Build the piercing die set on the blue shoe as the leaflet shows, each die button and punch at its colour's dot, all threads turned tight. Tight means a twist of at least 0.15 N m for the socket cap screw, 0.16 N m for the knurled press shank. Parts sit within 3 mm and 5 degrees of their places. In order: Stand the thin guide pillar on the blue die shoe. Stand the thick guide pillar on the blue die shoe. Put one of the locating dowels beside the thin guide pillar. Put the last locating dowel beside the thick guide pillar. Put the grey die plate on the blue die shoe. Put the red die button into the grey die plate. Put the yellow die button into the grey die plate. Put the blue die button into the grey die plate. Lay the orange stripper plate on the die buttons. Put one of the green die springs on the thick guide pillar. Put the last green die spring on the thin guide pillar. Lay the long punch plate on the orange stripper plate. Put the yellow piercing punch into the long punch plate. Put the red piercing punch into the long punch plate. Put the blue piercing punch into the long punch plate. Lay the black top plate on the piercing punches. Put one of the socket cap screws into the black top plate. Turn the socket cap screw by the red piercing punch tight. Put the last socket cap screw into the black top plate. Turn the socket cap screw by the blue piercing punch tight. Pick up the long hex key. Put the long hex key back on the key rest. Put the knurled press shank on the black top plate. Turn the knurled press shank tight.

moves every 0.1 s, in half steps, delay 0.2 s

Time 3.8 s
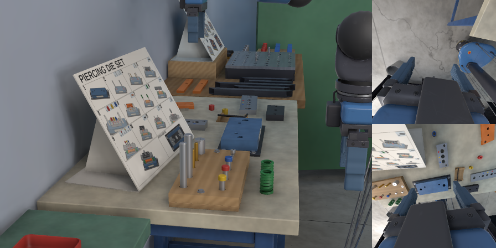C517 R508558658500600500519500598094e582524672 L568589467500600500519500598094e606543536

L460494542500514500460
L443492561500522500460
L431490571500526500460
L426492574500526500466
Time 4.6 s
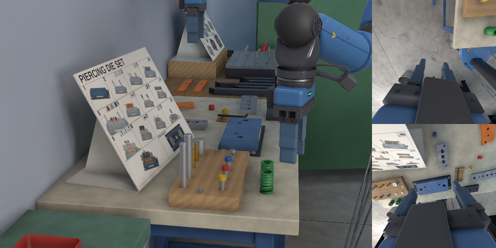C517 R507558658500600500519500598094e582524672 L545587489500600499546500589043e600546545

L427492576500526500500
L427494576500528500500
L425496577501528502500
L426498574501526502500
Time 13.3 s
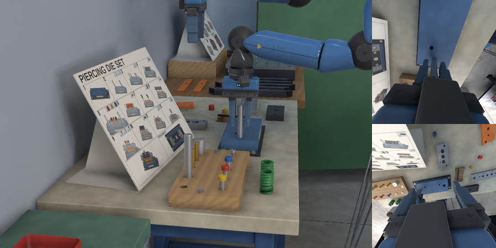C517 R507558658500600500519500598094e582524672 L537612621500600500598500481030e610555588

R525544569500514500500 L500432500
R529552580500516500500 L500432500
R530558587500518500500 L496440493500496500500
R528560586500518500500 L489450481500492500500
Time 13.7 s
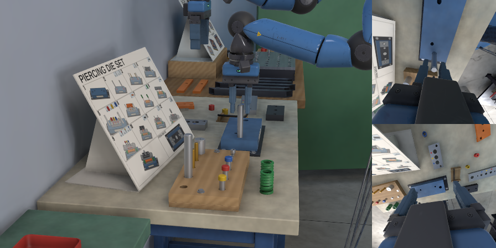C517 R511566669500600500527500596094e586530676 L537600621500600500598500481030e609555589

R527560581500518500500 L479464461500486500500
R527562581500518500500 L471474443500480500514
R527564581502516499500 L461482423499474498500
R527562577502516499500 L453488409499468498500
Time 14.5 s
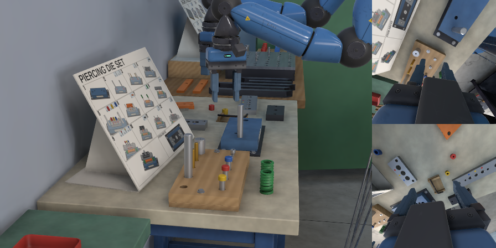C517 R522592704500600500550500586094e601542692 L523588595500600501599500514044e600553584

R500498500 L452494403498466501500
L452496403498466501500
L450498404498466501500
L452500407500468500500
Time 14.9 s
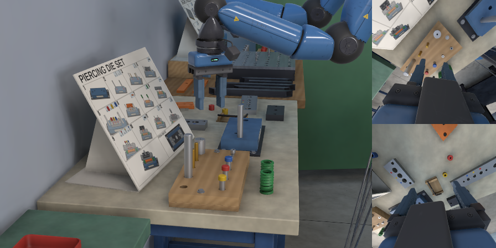C517 R523593706500600500551500586094e602543693 L513587574500600501592500539044e591549578

L459506422500472500500
L469514439498478501500
L479524461498486501500
L489528478498492501500
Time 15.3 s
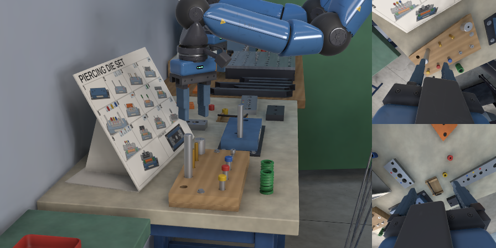C517 R523593706500600500551500586094e602543693 L503588555501600501581499559044e581543570

L497518490
hold
hold
hold
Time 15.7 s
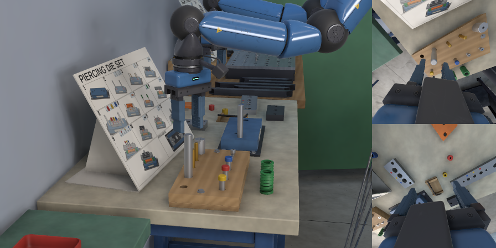C517 R523593706500600500551500586094e602543693 L501593550500600500577500563044e579541567

hold
L498522501
L498544501
L498556501
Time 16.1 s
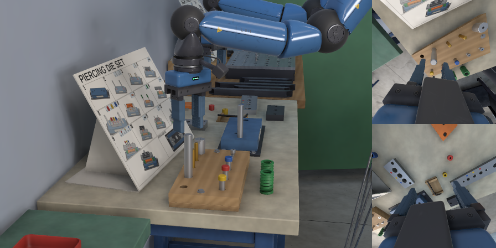C517 R523593706500600500551500586094e602543693 L501595551500600500578500563044e579541568

L500558500
L501554502
L500544500
L500524500
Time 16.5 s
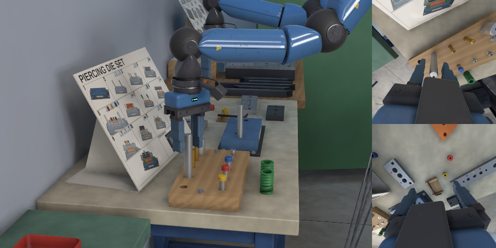C517 R523593706500600500551500586094e602543693 L501606551500600500578500563044e579541568

hold
hold
L502498499500498500460
L502498499500498500460
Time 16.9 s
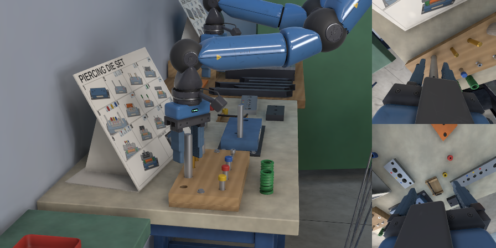C517 R523593706500600500551500586094e602543693 L501610551500600500578500563044e578540567

L500500500500500500460
L500500500500500500464
hold
hold
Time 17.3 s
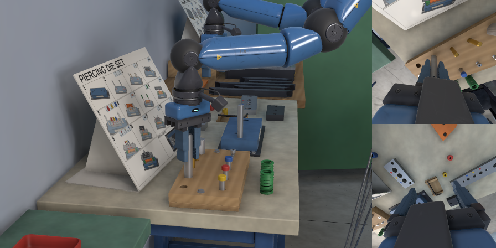C517 R523593706500600500551500586094e602543693 L501611551500600500577500564019e578540567

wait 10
L500496500
hold
hold
hold
R505500520500506500500 L503474501
R510498541500510500500 L502448503
R511498547500510500500 L504436511500502500500
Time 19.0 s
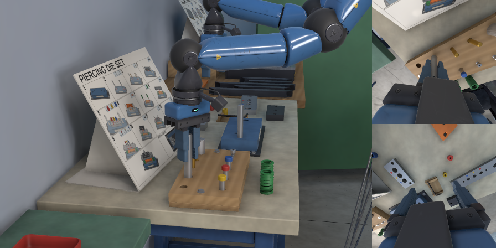C517 R523593706500600500552500586094e602543693 L501610551500600500577500564019e578540567

R511500542500508500500 L511432522500506500500
R506500526500506500500 L519440540500508500500
L525452557502510499500
L529464573502514499500
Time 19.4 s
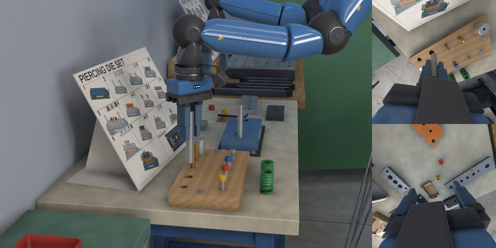C517 R525593715500600500558500582094e602543696 L502596554499600500579501562019e580542569

L535474586500518500500
L537482594500520500500
L539488598499520498500
L539494598501518497500
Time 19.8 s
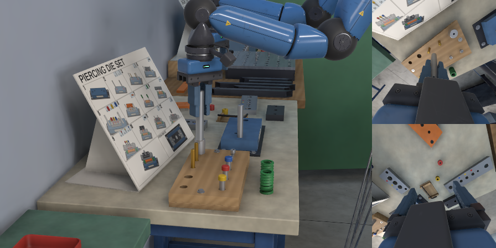C517 R525593716500600500558500581094e602542697 L509589571499600500585501552019e586546575

L537498597502518499500
L537502597500520500500
L537504597500522500500
L538506596502520499500
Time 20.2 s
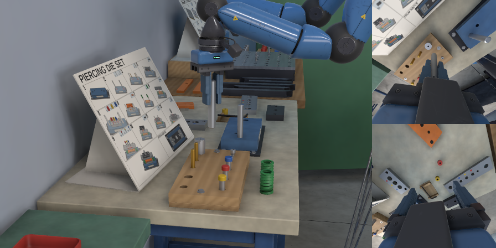C517 R525593716500600500558500581094e602542697 L517588593500600500592500539019e593550582

L537506597502520499500
L537508597500522500500
L538508596500522500500
L539510593503522501500
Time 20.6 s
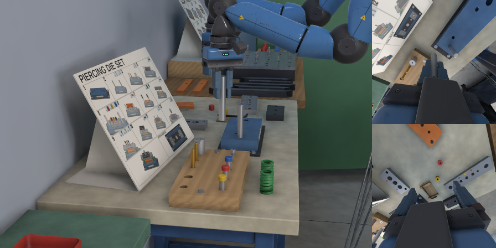C517 R525593716500600500558500581094e602542697 L525590614500600500597500524019e598551589

L539510593503522501500
R502498499 L540510595500524500500
L540510595500524500500
L541512592502524499500
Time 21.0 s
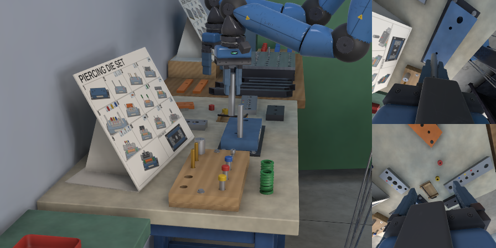C517 R525593716500600500558500581094e602542697 L533593635500600500600500507019e601551595

L539514589502522499500
L533518576500520500500
L527522561500516500500
L518528538502510499500
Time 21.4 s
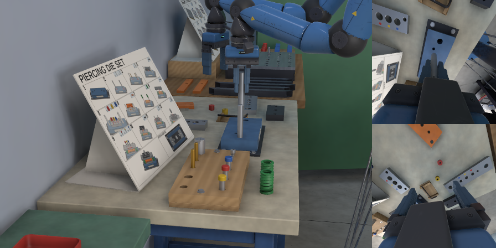C517 R525593716500600500558500581094e602543697 L541596655500600500599500489019e601550603

L512530521503506501500
L505518509
hold
L499496498500500500500
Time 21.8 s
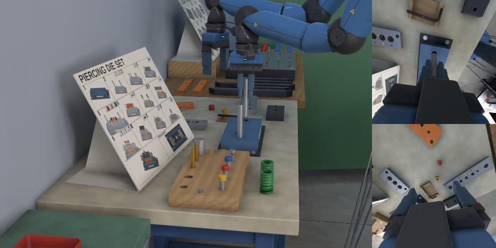C517 R525593716500600500558500581094e602543697 L545603663500600500598500482019e602549607

hold
hold
hold
L502500499
L501504497
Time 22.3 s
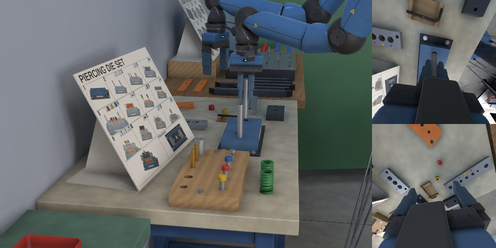C517 R525593716500600500558500581094e602543697 L545603663500600500598500482019e602549607

L499506498
L500508500
L500508500
L502508499
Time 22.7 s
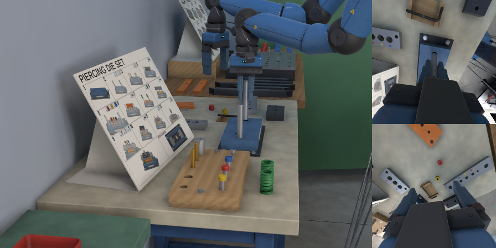C517 R525593716500600500558500581094e602543697 L545604663500600500598500482019e602549607

L501506497
hold
L499500498
hold
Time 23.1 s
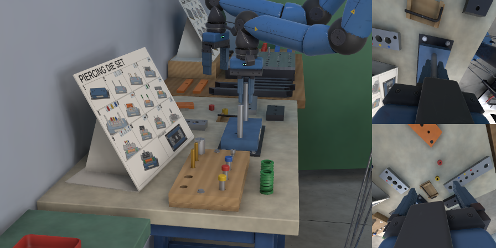C517 R525593716500600500558500581094e602542697 L545606663500600501598500482019e602549607

hold
L501510497
L501522497
L499526498
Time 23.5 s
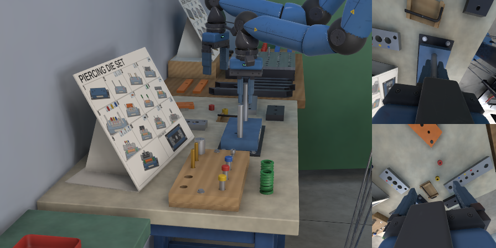C517 R525593716500600500558500581094e602542697 L545607663500600501598500482019e602549607

L499522498497500499511
L501512497
hold
L501498497
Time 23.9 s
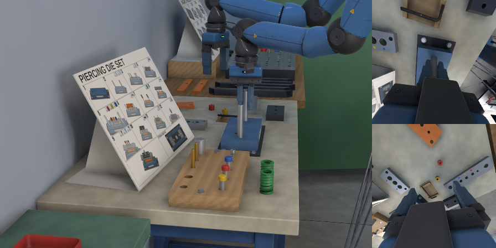C517 R525593716500600500558500581094e602543697 L545612663501600500598499482019e602548607

hold
hold
hold
hold
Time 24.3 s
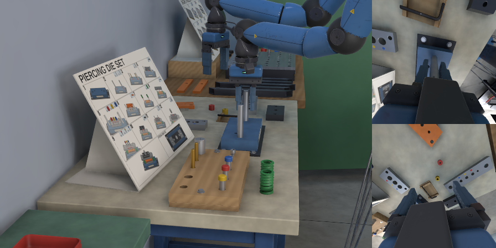C517 R525593715500600500558500581094e602542697 L545612663500600500598500482030e602548607

hold
hold
L500494500
L500472500
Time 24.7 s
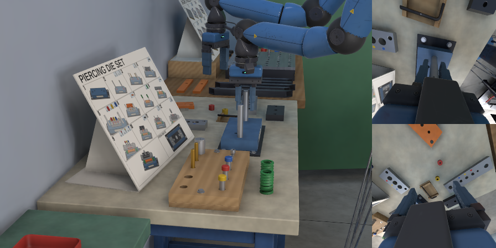C517 R525593716500600500558500581094e602543697 L545612663500600500598500482030e602548607

L500450500
L502436499
L501432497
L497442490500498500500
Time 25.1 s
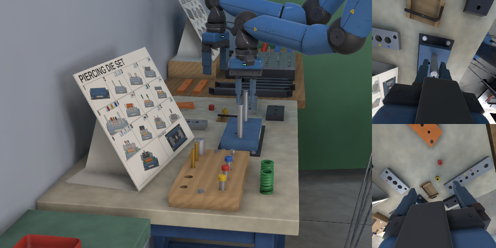C517 R525593716500600500558500581094e602542697 L545604663500600500598500482030e602548607

L489456478500494500500
L482472457500486500500
L474482436500480500506
L464490416500476500500
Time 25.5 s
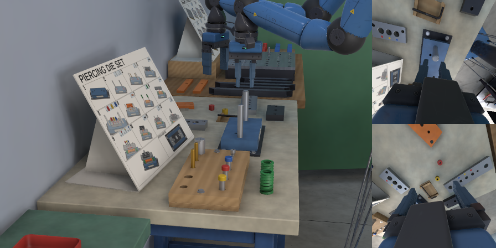C517 R525593716500600500558500581094e602542697 L543592659500600500599500485030e601548607

L459496403500470500500
L457500400499468498500
L457504400499470498500
L457504400498470501500
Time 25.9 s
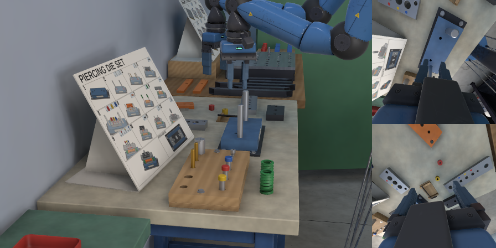C517 R525593716500600500558500581094e602542697 L535591640500600501600500506033e601551599

L457506400498468501500
L457508400498468501500
L456508398498468501500
L458508397500470500500
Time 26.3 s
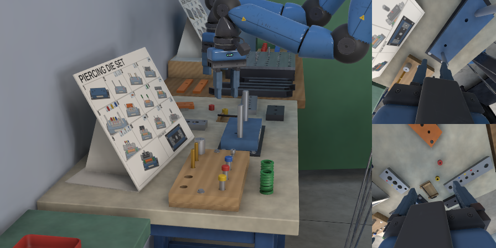C517 R525593716500600500558500581094e602543697 L526592618500600500596499529036e599551592

L459510399500470500500
L457512400498468501500
L455514401498468501500
L458516402498470501500
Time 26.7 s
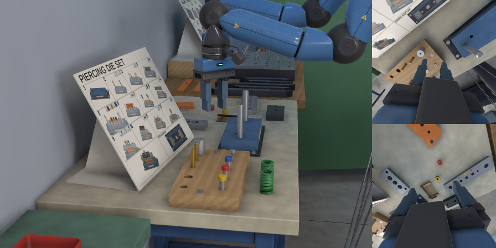C517 R525593716500600500558500581094e602543697 L517594595500600501586499551036e595550585

L459518403498470501500
L464526416498474501500
L472532433500480500500
L482536457500486500500
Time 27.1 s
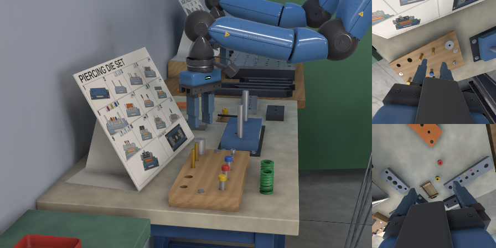C517 R525593716500600500558500581094e602543697 L507599574500600500572499570036e588547578

L488536477498492501500
L497524490
hold
hold
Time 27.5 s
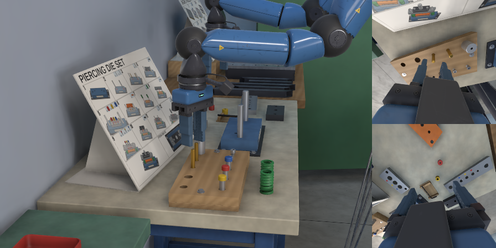C517 R525593715500600500558500581094e602543697 L504607565501600500565499576036e583544574

hold
hold
L498520501
L499538503
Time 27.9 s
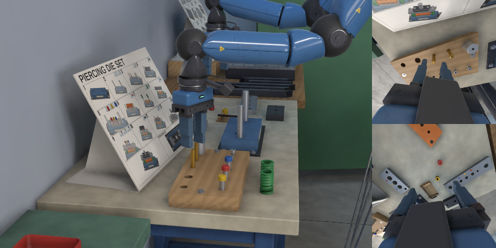C517 R525593716500600500558500581094e602543697 L504607565500600500565500576036e583544574

L501542502
L500536500
L500522500
hold
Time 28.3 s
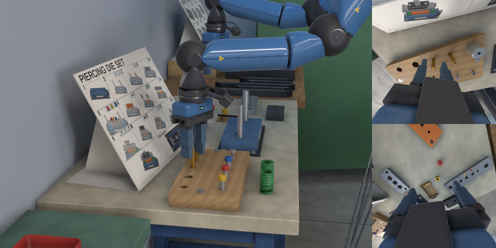C517 R525593716500600500558500581094e602543697 L504614566501600500565500576036e582544574

hold
L500498500501500502464
hold
hold
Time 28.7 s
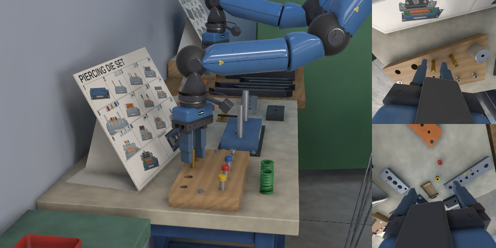C517 R525593716500600500558500581094e602542697 L504616566500600500565500576036e582544574

hold
hold
hold
hold
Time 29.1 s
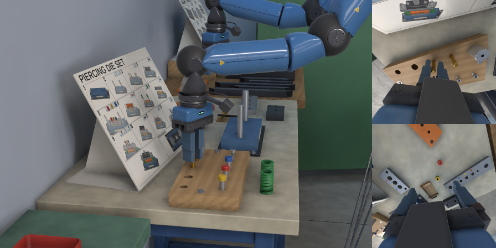C517 R525593716500600500558500581094e602542697 L504616566500600500565500576012e582544574

hold
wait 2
L500474500
L501448502
L505434513
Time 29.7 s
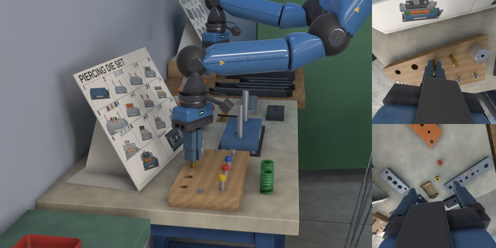C517 R525593716500600500558500581094e602542697 L504616566500600500565500576009e582544574

L506432526499502498500
L508438549499504498500
L511448570500506500500
L516458586502508499500
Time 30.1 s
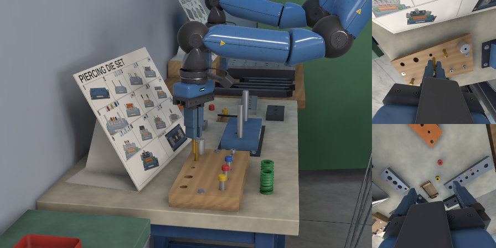C517 R525593715500600500558500581094e602542697 L504601570500600500566500575009e584545575

L518464596502508499500
L522472601500508500500
L526480603500510500500
L532486602502512499500
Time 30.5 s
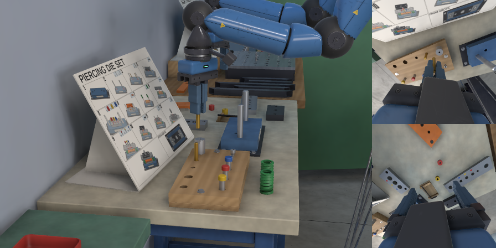C517 R525593716500600500558500581094e602542697 L508592592499600500571501571009e587547584

L538492599502512499500
L546504594502514499500
L556514587502516499500
L565524575500518500500
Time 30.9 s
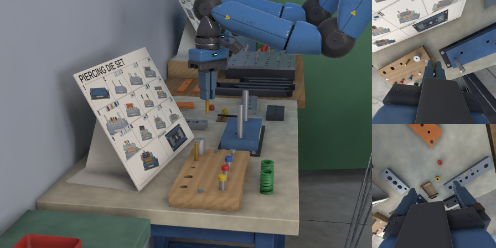C517 R525593716500600500558500581094e602542697 L515590612500600500576500565009e590548589

L569534561500518500500
L562548542502516499500
L549558527502514499500
L530558515503510501500
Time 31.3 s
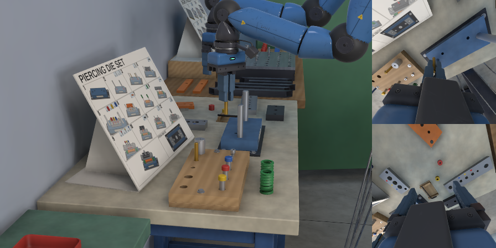C517 R525593716500600500558500581094e602542697 L529597627500600500584500554009e599551593

L516552507
L505530501
hold
hold
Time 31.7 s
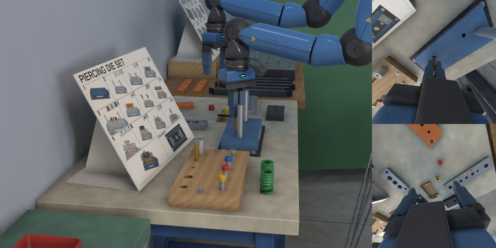C517 R525593716500600500558500581094e602542697 L535609630500600501587499549009e605553592

L500498500
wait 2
L500502500
L500506500
L501508502
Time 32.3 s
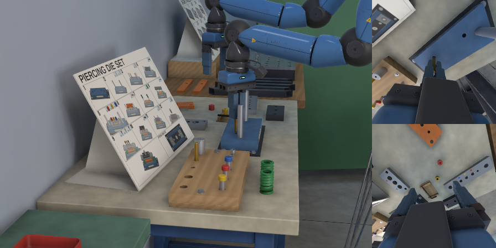C517 R525593716500600500558500581094e602543697 L535609630500600501587500549009e606553592

L503508501
L502508499
L500510500
L500508500
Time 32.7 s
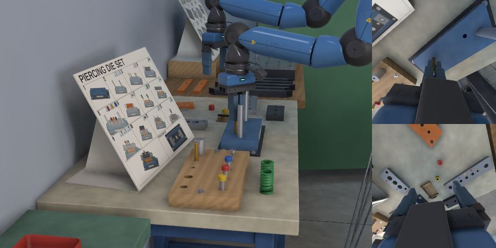C517 R525593716500600500558500581094e602543697 L535610630500600501587500549009e606553592

L500502500
L500500500
hold
hold
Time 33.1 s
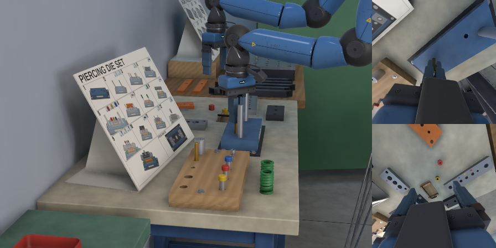C517 R525593716500600500558500581094e602543697 L535612630500600501587500549009e606553592

L500512500
L500524500
L500526500
L500522500500500500513
L500512500
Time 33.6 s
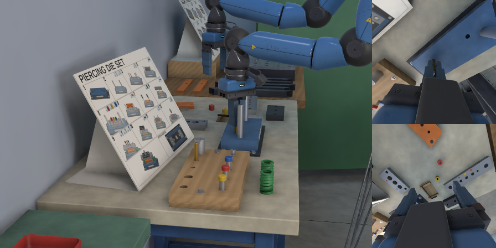C517 R525593716500600500558500581094e602543697 L535615630500600501587500549009e606553592

hold
hold
hold
hold
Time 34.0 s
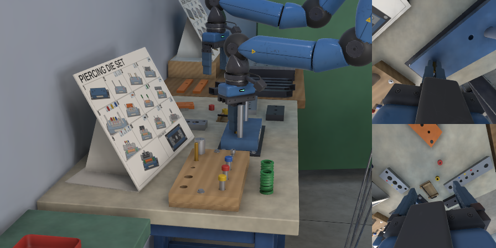C517 R525593716500600500558500581094e602543697 L535618630500600501587500549018e605553592

hold
hold
L500474500
L500448500
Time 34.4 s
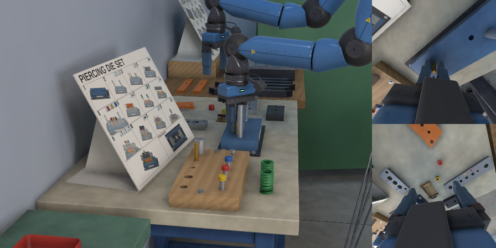C517 R525593716500600500558500581094e602543697 L535618630500600501587500549022e605553592

L493436497500498500500
L485436490500492500500
L468442482500484500500
L454452469497480499514
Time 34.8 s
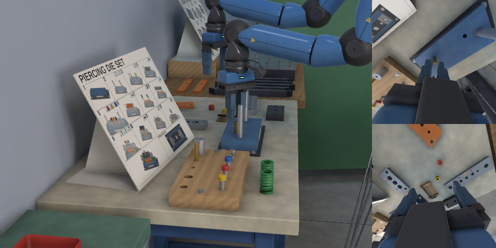C517 R525593716500600500558500581094e602542697 L533605629499600501586500552022e604553592

L441462451497476499500
L436474436500476500500
L441484421500482500500
L449492410500490500500
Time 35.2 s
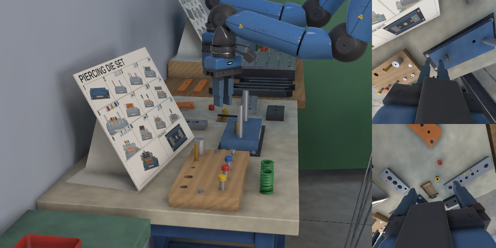C517 R525593716500600500558500581094e602542697 L523597621500600500577500564022e598551592

L457498404
L465506402498502501500
L470512402497506499500
L473516407498508501500
